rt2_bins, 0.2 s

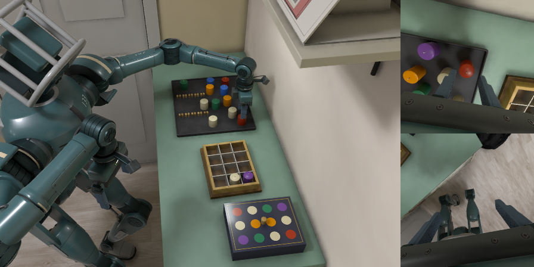R 319 -150 1093, 0 0 -100, 0 -100 0, 110. L 532 451 894, 0 0 -100, 38 -93 0, 46. Base. Camera 712 -618 1865, -22 66 -71, 95 30 -1

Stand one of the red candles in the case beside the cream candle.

0 128 128 128 128 128 128 0 128 130 127 128 128 128 149 128 128 128
